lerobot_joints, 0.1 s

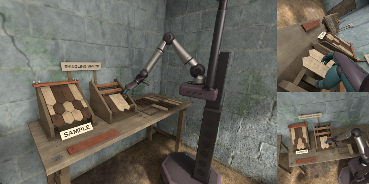R joints -17 46 11 103 -62 -14 0, 539 290 939, 39 -7 -92, 17 99 0, 63, tips 16 7 125, 24 86 125, 6 86 125, -10 41 66, -21 40 58. Torso joints 770. Base. Camera -170 1168 1264, 55 -80 -25, -82 -57 4
{"j1.pos": -17.5, "j2.pos": 45.6, "j3.pos": 10.5, "j4.pos": 102.9, "j5.pos": -62.5, "j6.pos": -14.0, "j7.pos": 0.3, "grip.pos": 66, "thumb_x.pos": 15.5, "thumb_y.pos": 7.3, "thumb_z.pos": 124.6, "index_x.pos": 23.9, "index_y.pos": 85.8, "index_z.pos": 125.2, "middle_x.pos": 6.2, "middle_y.pos": 85.7, "middle_z.pos": 125.4, "ring_x.pos": -9.7, "ring_y.pos": 40.6, "ring_z.pos": 65.7, "little_x.pos": -21.4, "little_y.pos": 39.8, "little_z.pos": 58.4, "t1.pos": 770.0, "forward.pos": 0.0, "left.pos": 0.0, "turn_left.pos": 0.0}

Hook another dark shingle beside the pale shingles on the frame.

{"j1.pos": -6.0, "j2.pos": 43.1, "j3.pos": 16.5, "j4.pos": 104.2, "j5.pos": -92.4, "j6.pos": -14.1, "j7.pos": 24.4, "grip.pos": 66, "thumb_x.pos": 15.6, "thumb_y.pos": 7.3, "thumb_z.pos": 124.7, "index_x.pos": 23.8, "index_y.pos": 86.3, "index_z.pos": 125.2, "middle_x.pos": 6.1, "middle_y.pos": 86.2, "middle_z.pos": 125.4, "ring_x.pos": -9.8, "ring_y.pos": 40.7, "ring_z.pos": 65.9, "little_x.pos": -20.8, "little_y.pos": 39.9, "little_z.pos": 58.8, "t1.pos": 770.6, "forward.pos": 0.0, "left.pos": 0.0, "turn_left.pos": 0.0}
